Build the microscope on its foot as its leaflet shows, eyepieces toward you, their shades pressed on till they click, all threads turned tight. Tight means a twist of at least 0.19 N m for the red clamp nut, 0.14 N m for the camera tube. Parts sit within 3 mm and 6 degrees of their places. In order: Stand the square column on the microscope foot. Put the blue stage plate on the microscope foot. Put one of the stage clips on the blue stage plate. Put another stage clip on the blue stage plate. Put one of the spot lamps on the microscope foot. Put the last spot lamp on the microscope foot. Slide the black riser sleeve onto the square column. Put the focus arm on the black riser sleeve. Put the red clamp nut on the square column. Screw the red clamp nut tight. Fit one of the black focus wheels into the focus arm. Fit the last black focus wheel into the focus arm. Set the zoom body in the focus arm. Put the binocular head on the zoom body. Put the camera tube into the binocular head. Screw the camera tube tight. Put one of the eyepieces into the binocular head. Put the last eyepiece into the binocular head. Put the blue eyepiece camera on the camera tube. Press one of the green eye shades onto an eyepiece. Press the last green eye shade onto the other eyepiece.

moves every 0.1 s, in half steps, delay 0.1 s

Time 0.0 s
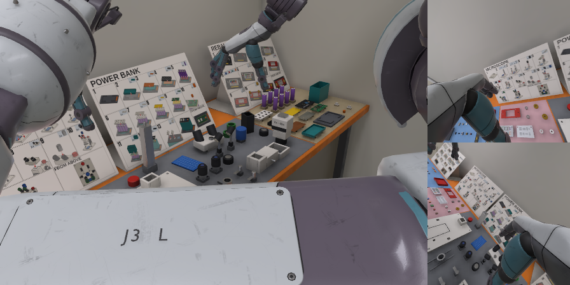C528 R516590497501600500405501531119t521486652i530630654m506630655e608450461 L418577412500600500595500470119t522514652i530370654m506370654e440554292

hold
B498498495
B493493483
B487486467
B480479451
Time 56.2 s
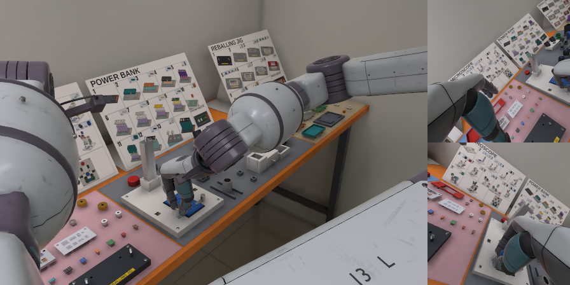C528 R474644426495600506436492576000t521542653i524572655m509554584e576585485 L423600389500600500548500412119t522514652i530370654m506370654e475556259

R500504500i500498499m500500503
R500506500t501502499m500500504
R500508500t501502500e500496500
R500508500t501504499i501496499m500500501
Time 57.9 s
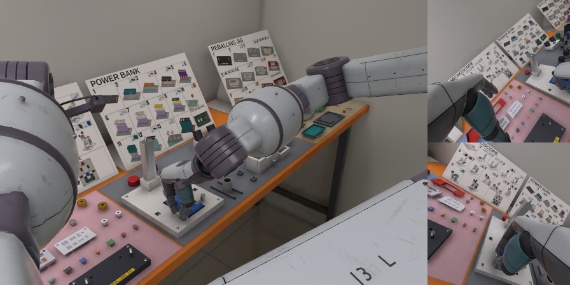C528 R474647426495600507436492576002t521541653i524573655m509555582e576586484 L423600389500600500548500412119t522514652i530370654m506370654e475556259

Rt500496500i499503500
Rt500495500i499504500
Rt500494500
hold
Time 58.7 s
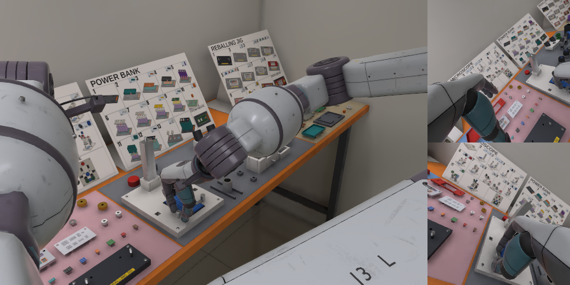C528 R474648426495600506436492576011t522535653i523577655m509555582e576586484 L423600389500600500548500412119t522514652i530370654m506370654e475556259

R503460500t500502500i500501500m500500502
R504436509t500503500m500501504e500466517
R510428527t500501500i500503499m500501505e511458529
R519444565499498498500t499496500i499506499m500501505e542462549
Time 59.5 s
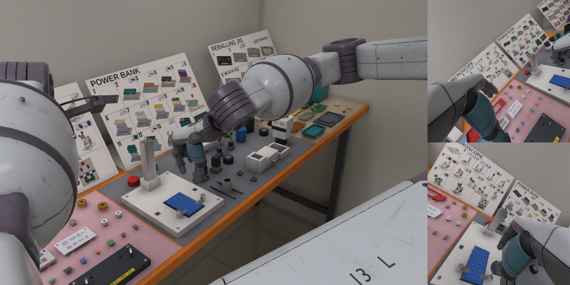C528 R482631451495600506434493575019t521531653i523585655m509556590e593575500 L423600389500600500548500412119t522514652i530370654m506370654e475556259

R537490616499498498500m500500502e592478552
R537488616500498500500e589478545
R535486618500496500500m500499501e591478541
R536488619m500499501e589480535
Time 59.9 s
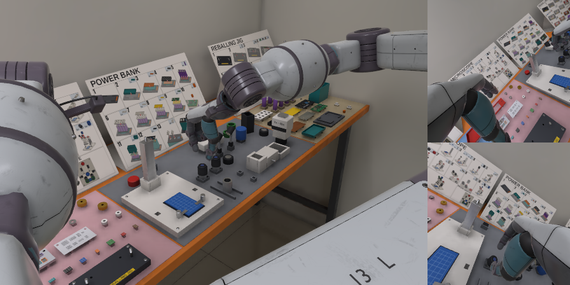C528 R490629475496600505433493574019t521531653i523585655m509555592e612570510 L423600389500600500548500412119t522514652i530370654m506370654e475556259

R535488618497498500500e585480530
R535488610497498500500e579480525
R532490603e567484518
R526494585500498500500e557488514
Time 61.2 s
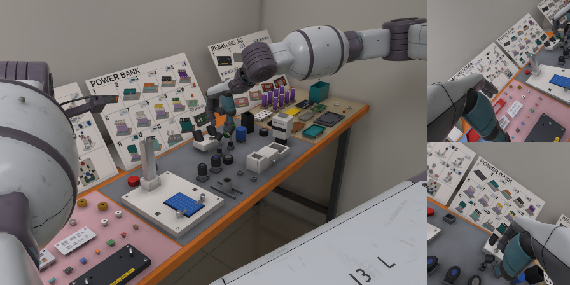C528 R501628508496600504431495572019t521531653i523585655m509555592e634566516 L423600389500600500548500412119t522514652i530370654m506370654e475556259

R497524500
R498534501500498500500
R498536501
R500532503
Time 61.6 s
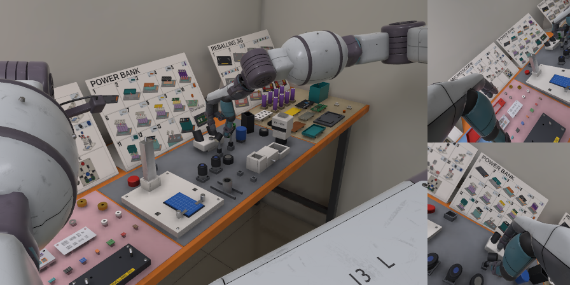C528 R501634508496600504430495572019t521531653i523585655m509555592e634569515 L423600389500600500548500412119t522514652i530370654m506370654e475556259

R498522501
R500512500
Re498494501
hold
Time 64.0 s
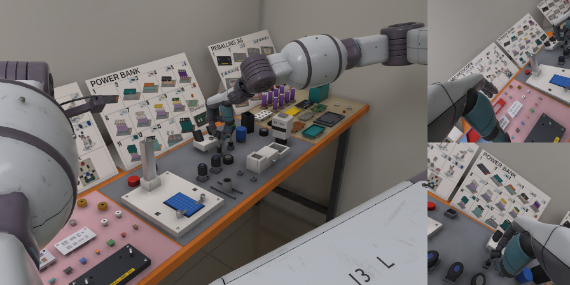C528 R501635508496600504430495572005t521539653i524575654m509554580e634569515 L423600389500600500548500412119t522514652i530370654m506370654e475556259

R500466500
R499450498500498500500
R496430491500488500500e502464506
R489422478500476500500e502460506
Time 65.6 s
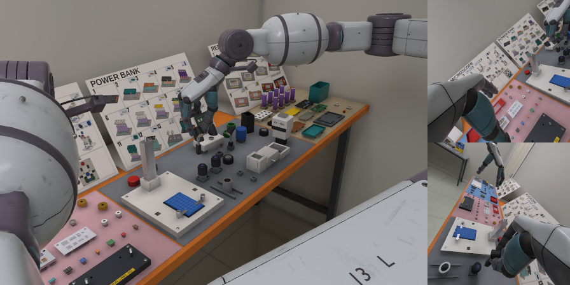C528 R484617477495600498412495454006t521539653i524575654m509555579e621562514 L423600389500600500548500412119t522514652i530370654m506370654e475556259

R471500442499434498500
R470500441499434498500
R470502441499434498500
R471502442499434498500e400510449
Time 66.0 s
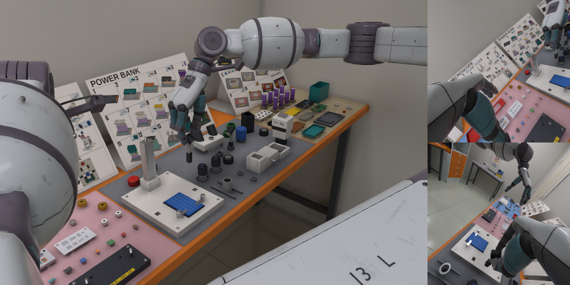C528 R478617463497600494447494415006t521539653i524575654m509555579e600568505 L423600389500600500548500412119t522514652i530370654m506370654e475556259

R469502443502434499500t502512497m500501499e398498443
R468500442502434499500e393496434
R470500441500434497500e395494425
R471502439500434497500e396486420
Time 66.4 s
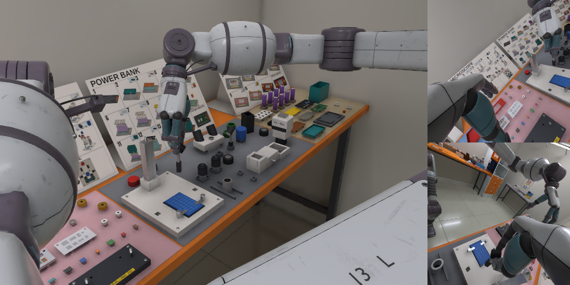C528 R471617452500600493492493401006t522539653i524575655m509556579e579567493 L423600389500600500548500412119t522514652i530370654m506370654e475556259

R470502441502434499500
R470500441502434499500
R471500442503434498500
R471504442503434498500e406460390
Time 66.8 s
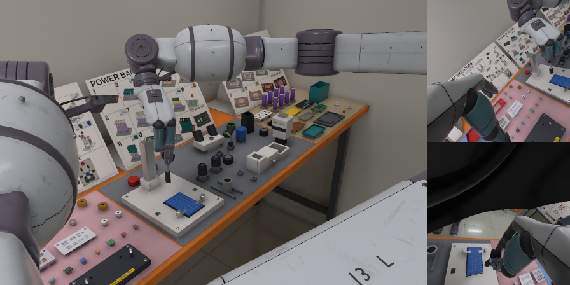C528 R465617440502600493538493408006t522539653i524575655m509556579e558564475 L423600389500600500548500412119t522514652i530370654m506370654e475556259

R472512441503436498500e416456386
R474522450504444499500e431472390
R484544467504464499500
R493560487504484499500
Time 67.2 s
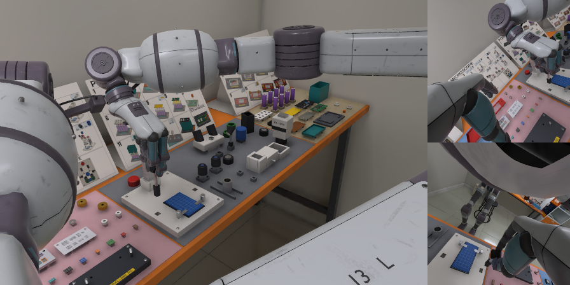C528 R460622430505600495570493428006t522539653i524575655m509556579e544560454 L423600388500600500548500412119t522514652i530370654m506370654e475556259

R500558500
R501538502
R500518500
hold
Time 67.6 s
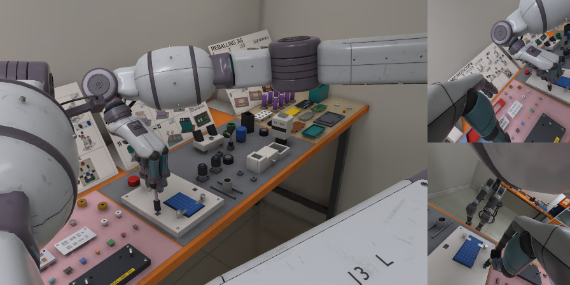C528 R460630430505600496571493430006t522539653i524575655m509556579e543564452 L423600389500600500548500412119t522514652i530370654m506370654e475556259

hold
hold
R501500502500502500500
R500504500502506499500
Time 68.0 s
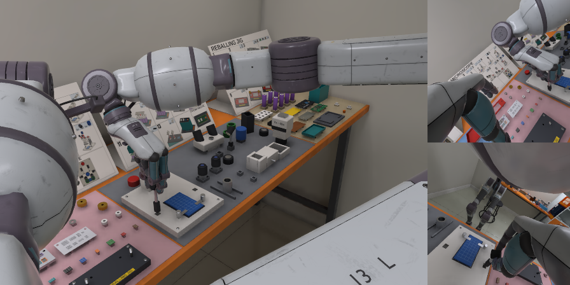C528 R460630430505600496570494429006t522539653i524575655m509556579e543564452 L423600389500600500548500412119t522514652i530370654m506370654e475556259

R497508500504510499500
R499510498503508500500
R500508500
R501506502
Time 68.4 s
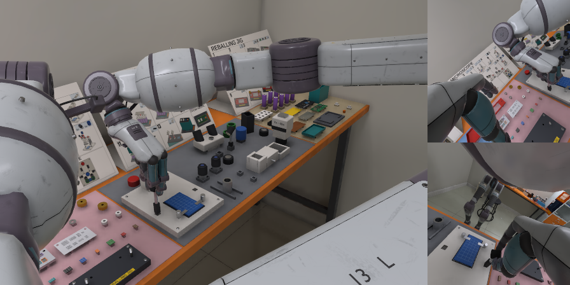C528 R460632430505600498567495426006t522539653i524575655m509556579e544565452 L423600389500600500548500412119t522514652i530370654m506370654e475556259

R500504500
R500504500
hold
R500502500
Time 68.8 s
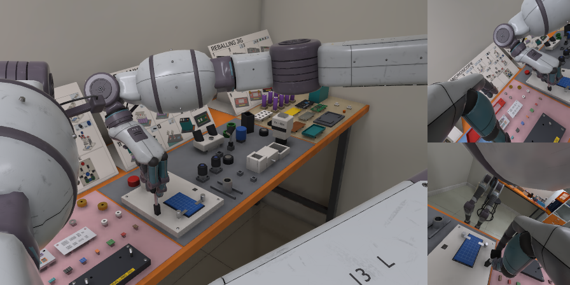C528 R460633430505600498567495426006t522539653i524575655m509556579e544566452 L423600389500600500548500412119t522514652i530370654m506370654e475556259

R500504500
R500506500
R500508500
R500510500
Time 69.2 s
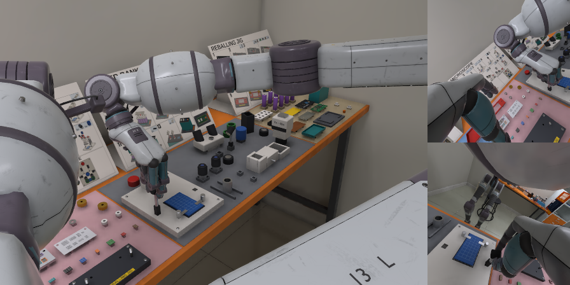C528 R460634430505600498567495426006t522539653i524575655m509556579e544566452 L423600389500600500548500412119t522514652i530370654m506370654e475556259

R500510500
R500508500
R500506500
hold
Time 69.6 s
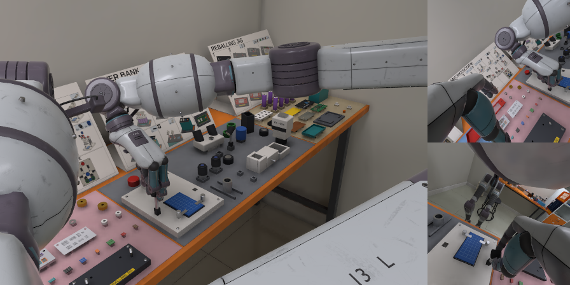C528 R460636430505600498567495426006t522539653i524575654m509556579e544567451 L423600389500600500548500412119t522514652i530370654m506370654e475556259

hold
Rt503511497
Rt501505499i500495499
Rt499500500i500501500
Rt500499500
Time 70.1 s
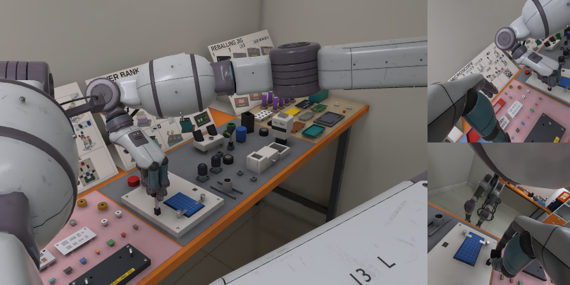C528 R460636430505600498567495426007t522539653i524576655m509556579e544567451 L423600389500600500548500412119t522514652i530370654m506370654e475556259

Rt500499500
Rt500499500i500501500
Rt500499500
Rt500496500i499504500
Rt500497500
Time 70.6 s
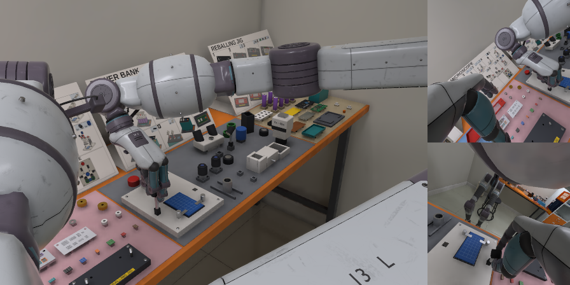C528 R460636430505600498567495426011t522536653i524578655m509556579e544567451 L423600389500600500548500412119t522514652i530370654m506370654e475556259

Rm500499505
Ri500502500m500500507
R500488500t500499500m500500507
R498470501m500497506e500478507
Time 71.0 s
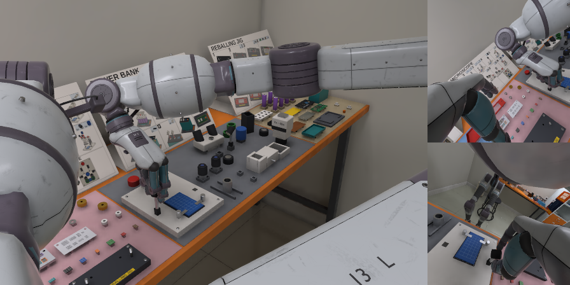C528 R460636430505600498567495426014t521534653i523582655m509556585e544567451 L423600389500600500548500412119t522514652i530370654m506370654e475556259

R499448506500502500500i500501500m500498505
R503434510500508500500m499499505
R513446525500524500500t500497500i499503500
R525470549498544501500m500501503e558496601
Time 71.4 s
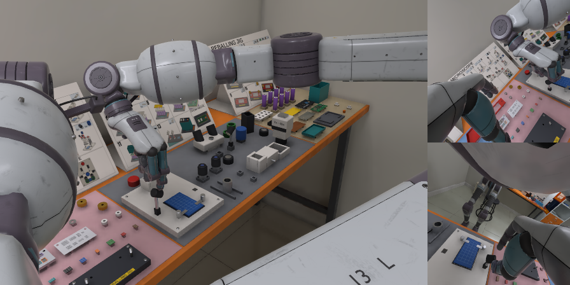C528 R460625431505600498564495423014t521533653i523583655m509554590e544562455 L423600389500600500548500412119t522514652i530370654m506370654e475556259

R535492566497558500500e583510620
R538500571497564500500e596516621
R538502566496566501500e600520613
R538502564497566502500e605520605
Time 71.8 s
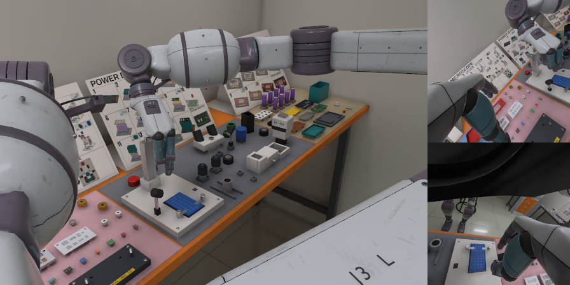C528 R468623445503600497523496403019t521531653i522585655m509554593e565563482 L423600389500600500548500412119t522514652i530370654m506370654e475556259

R537500565498564501500e609512594
R538500566498564501500e611506586
R539502568496564501500e612506577
R538502566496564501500e613504569
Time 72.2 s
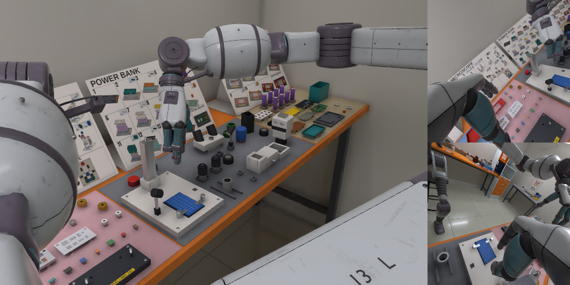C528 R476623458501600496477496403019t521531653i522585655m509554593e587564499 L423600389500600500548500412119t522514652i530370654m506370654e475556259

R538504566498564501500e610500561
R537502565498566501500e610494554
R537502565500566503500e608486548
R538502566500564503500e601480541
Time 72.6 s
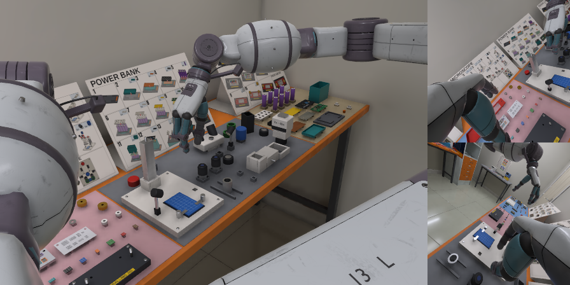C528 R483623471499600496436496423019t521531653i522585655m509554593e608562510 L423600389500600500548500412119t522514652i530370654m506370654e475556259

R539502565500564503500e596476535
R537500565498564501500e590468529
R537500565500564503500
R537504565501562502500
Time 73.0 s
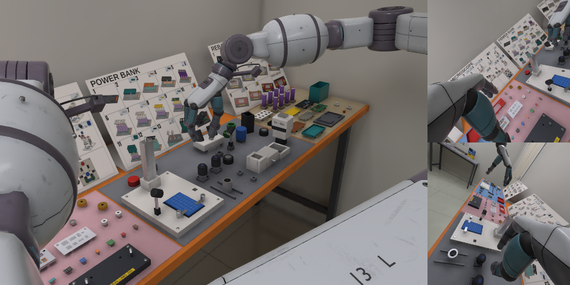C528 R491623485497600496409495459019t521531653i522585655m509554593e626556516 L423600389500600500548500412119t522514652i530370654m506370654e475556259

R537500565501562502500
R535500563500564500500
R535500563500564500500
R535502563503564500500e542492504
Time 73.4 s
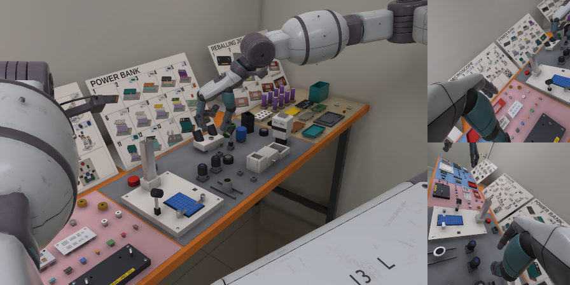C528 R498623496495600498400495498019t521531653i522585655m509554593e636553517 L423600389500600500548500412119t522514652i530370654m506370654e475556259

R537502565503564500500e537496503
R537500565503564500500e528502502
R535502563502562499500e520510500
R530500559502558499500e510506500
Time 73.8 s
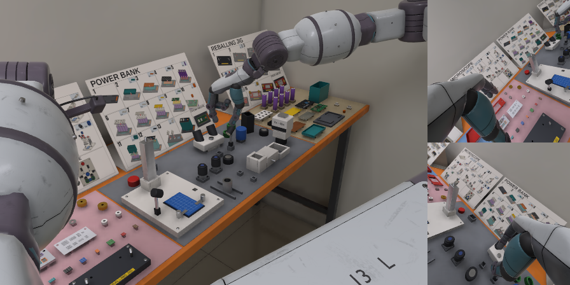C528 R505623509495600501409495542019t521531653i522585655m509554593e644552518 L423600389500600500548500412119t522514652i530370654m506370654e475556259

R526506550503550498500e500504500
R522512541503542498500
R514518527503528498500
R507528513
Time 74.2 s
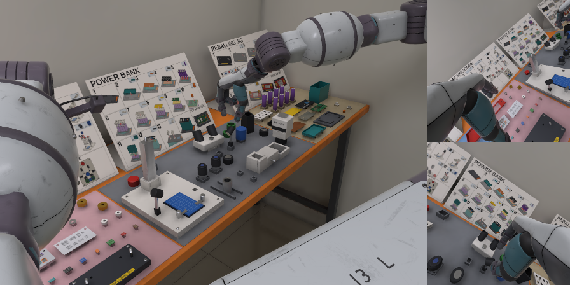C528 R511624519495600502428495570019t521531653i522585655m509554593e646554518 L423600389500600500548500412119t522514652i530370654m506370654e475556259

R501524502502502499500
R500512500
hold
R500500500
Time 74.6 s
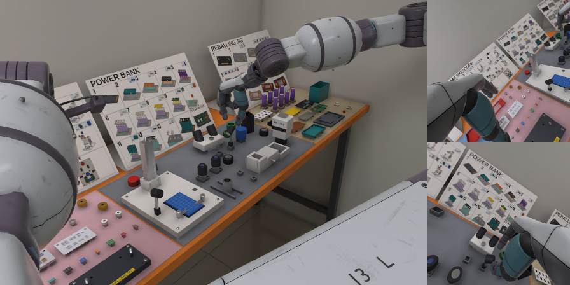C528 R511628520496600503430495571019t521531653i522585655m509554593e646556518 L423600389500600500548500412119t522514652i530370654m506370654e475556259

hold
R500508500
R498520501
R498532501
R498538501e492508499
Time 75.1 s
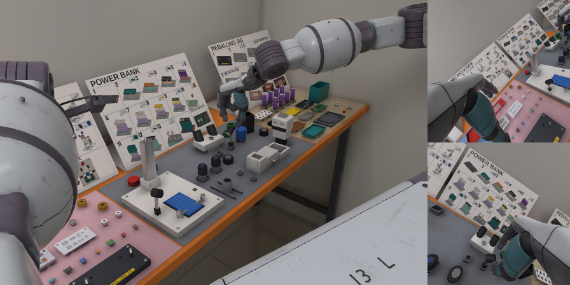C528 R511631520496600503430495571019t521531653i522585655m509554593e645558518 L423600389500600500548500412119t522514652i530370654m506370654e475556259

R498534501e492506499
R498526501e496512498
R500516500e499510498
Re500504500
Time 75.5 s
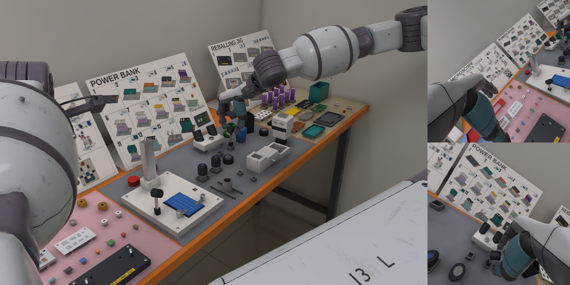C528 R511637520496600503430495571019t521531653i522585655m509554593e644559517 L423600389500600500548500412119t522514652i530370654m506370654e475556259

hold
hold
Rt500503500i500496500
Rt500507500i501493500
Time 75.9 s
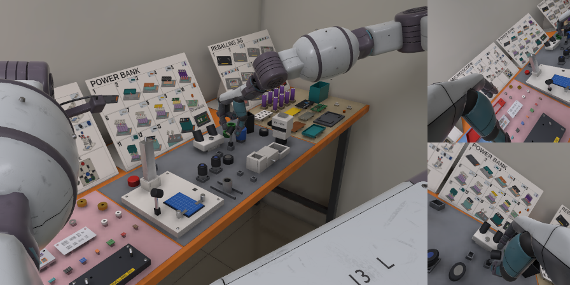C528 R511637520496600504430495571018t521531653i523585655m509554593e644559517 L423600389500600500548500412119t522514652i530370654m506370654e475556259

Rt500510500i501490500
Rt500505500i501495500
Rt500503500i501495500
Rt500501499i500497499
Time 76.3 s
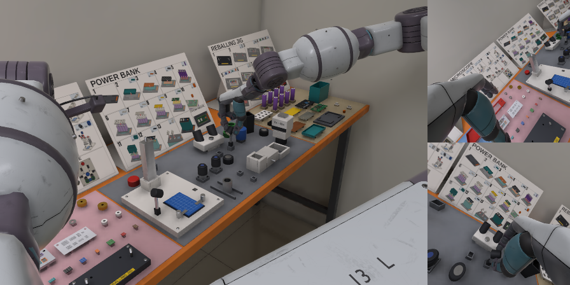C528 R511637520496600504430495571008t521538653i524578655m509554593e644559517 L423600389500600500548500412119t522514652i530370654m506370654e475556259

Rt501506499i501492498m500500497
Rt501511497i501489496m500499496
Rt501512497i502489497
Rt501513497i502488497m500500496
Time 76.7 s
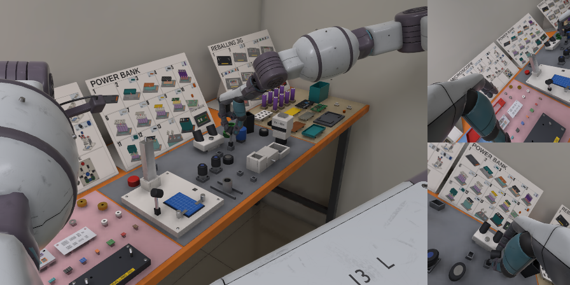C528 R511637520496600503430495571005t521539653i524575654m509554589e644559517 L423600389500600500548500412119t522514652i530370654m506370654e475556259

Rm500500496
Rm500500496
Rm500500496
R500496500t502511497m500500496
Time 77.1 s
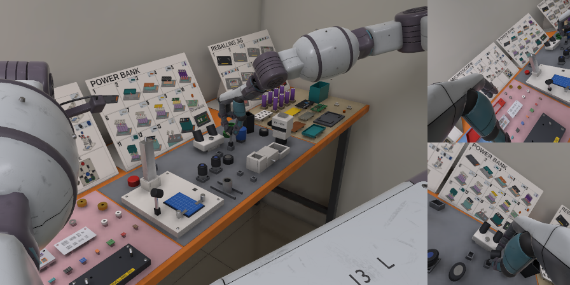C528 R511637520496600504430495571005t521539653i524576655m509554584e644559517 L423600389500600500548500412119t522514652i530370654m506370654e475556259

R500488500
R500480500t501510497i501489496m500500497
R500478500i501490497m500501497
R500472500t501510497
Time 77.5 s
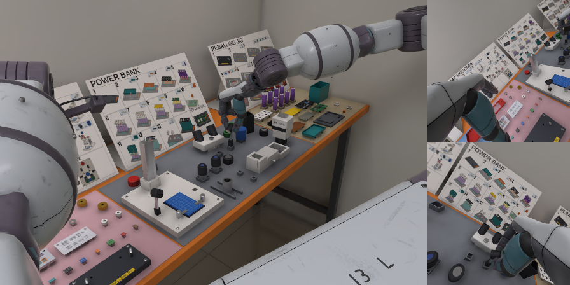C528 R511634520496600504430495571006t521539653i524575655m509554580e644558518 L423600389500600500548500412119t522514652i530370654m506370654e475556259

R500462500t502511497i502489497m500502498
R496442491t502512497m500501499e497470502
R490424475i502488496
R476430443t501512497
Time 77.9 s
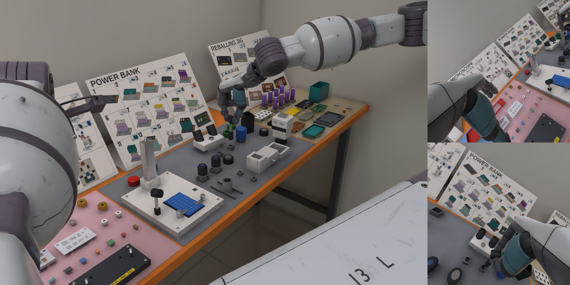C528 R510625519496600504430494571006t522539653i524575655m509556578e645555518 L423600389500600500548500412119t522514652i530370654m506370654e475556259

R463458411e442486495
R451486387e423494491
R447498381e412500487
R448502380e410508484
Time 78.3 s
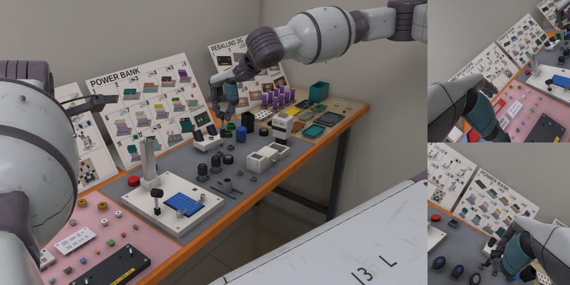C528 R501618497496600503430495571006t521539653i524575655m509556578e630552517 L423600389500600500548500412119t522514652i530370654m506370654e475556259

R449498381e406506479
R451500380499498498500e403504474
R451500380e401504468
R452506385e403510464
